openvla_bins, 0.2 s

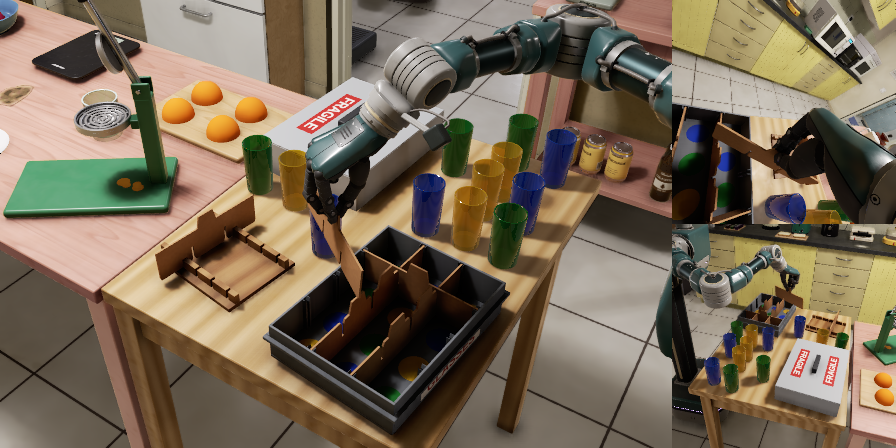R -4 -18 1030, -10 75 65, -93 16 -32, 0, tips 15 38 124, 23 49 125, 6 50 125, -9 40 61, -20 38 55. Camera 832, 0 -77 -63

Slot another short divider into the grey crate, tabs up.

146 136 120 129 105 110 0 128 128 128 128 128 128 128 128 128 128 128 128 128 128 128
